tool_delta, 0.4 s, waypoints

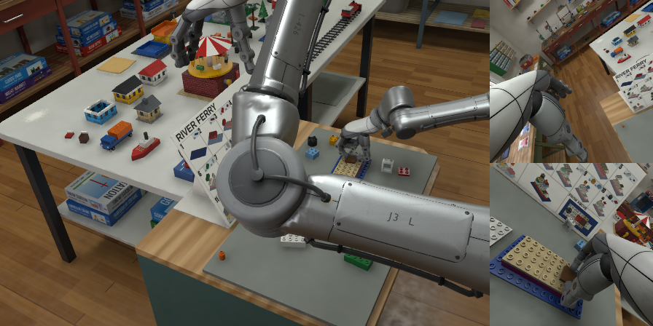R 267 902 1193, 0 100 0, -88 0 47, 11, tips 16 31 122, 18 70 124, 7 47 80, -11 44 71. L -65 358 765, 0 100 0, 91 0 -42, 104, tips 9 10 133, 25 -112 135, 6 -113 135, -11 -113 131. Base. Camera 957, -4 60 80, 100 6 0

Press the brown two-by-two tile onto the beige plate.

R496502510500500500489t501507498i501494498m500500495r500500496 L500500500 B500500500
